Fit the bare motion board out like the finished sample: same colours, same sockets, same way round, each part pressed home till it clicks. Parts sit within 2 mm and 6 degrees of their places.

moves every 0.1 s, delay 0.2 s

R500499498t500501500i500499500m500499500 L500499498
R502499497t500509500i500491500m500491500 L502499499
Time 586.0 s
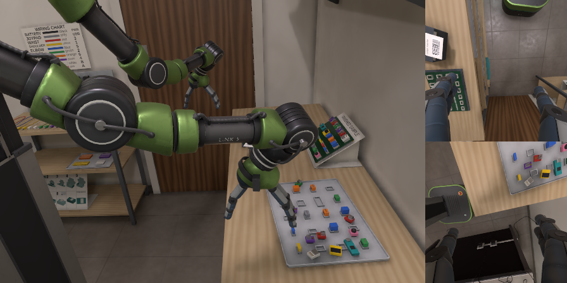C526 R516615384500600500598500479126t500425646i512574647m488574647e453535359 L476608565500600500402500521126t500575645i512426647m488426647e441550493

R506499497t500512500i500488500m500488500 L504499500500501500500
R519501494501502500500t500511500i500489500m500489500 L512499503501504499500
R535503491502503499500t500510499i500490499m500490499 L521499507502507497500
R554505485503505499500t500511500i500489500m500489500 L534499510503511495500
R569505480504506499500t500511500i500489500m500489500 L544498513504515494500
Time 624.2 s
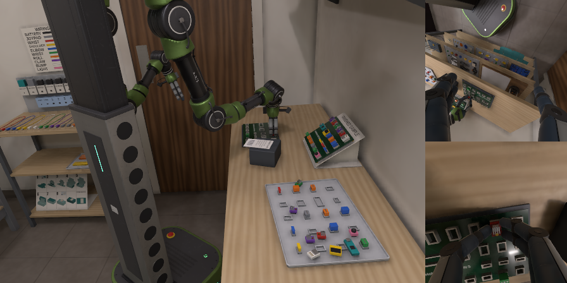C526 R558658583499600492488492401013t500485644i512514646m488515646e486605519 L444621640537588469494535593126t500575645i512426647m488426647e383608579

hold
Rt500505499i500494498m500495499
R499500499t500501500i500499500m500499500
R499499499t500499500i500502500m500501500
R499497499t500498500i500502500m500502500
R499489499
R500480498500501500500
R501475493500502500500
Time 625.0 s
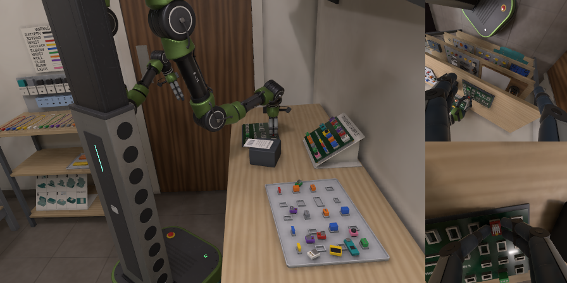C526 R558658583499600492488492401017t500483645i512516646m488517646e486605519 L444621640537588469494535593126t500575645i512426647m488426647e383608578

R502476485500503500500t500499500i500502500m500501500
R505476471500507500500t500498500i500503500
R508474455500510500500m500502500
R511469439500514500500t500498501
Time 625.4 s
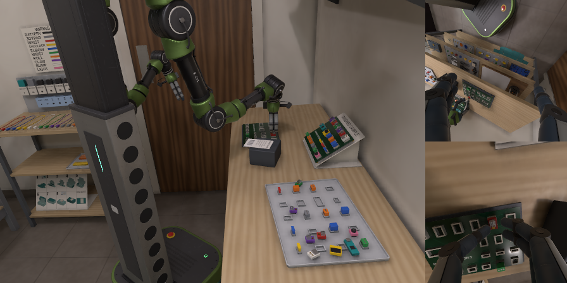C526 R558651581499600492486492401018t500482645i512516646m488518646e486605519 L444620640537588469494535593126t500575645i512426647m488426647e383608578

R514466427500517500500
R515472420500518500500
R516483417500519500500
R515501417500519500500
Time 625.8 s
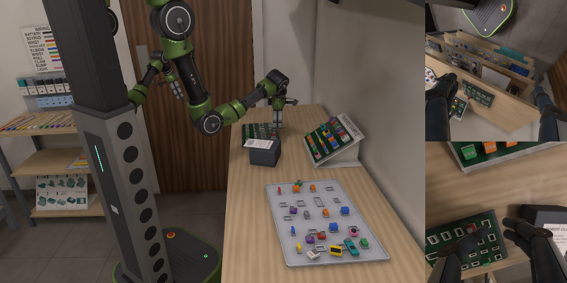C526 R561641562498600493472492404023t500479645i512519646m488519646e483606513 L444620640537588469494536593126t500575645i512426647m488426647e383608578

R516515417499519500500
R516524417499519500500
R516524416499519500500
R516519416499520500500
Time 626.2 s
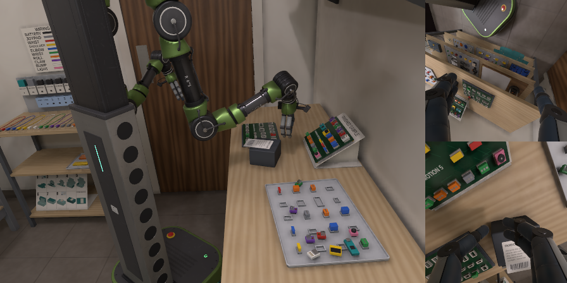C526 R567639533496600495451493413023t500479646i512519646m488519646e479607507 L444620640537588469494535593126t500575645i512426647m488426647e383608578

R515515416499520500500
R516514417499519499500
R516515417499519499500
R516511416499519499500
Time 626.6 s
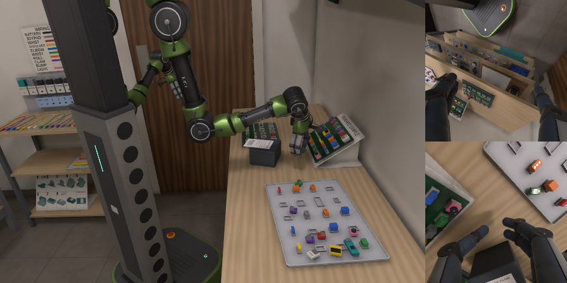C526 R572646505494600496432493427023t500479646i512519646m488519646e479607503 L444620640537588469494535593126t500575645i512426647m488426647e383608579

R516506416499519499500
R516502416499519499500
R516500416499519500500
R516499416499519500500
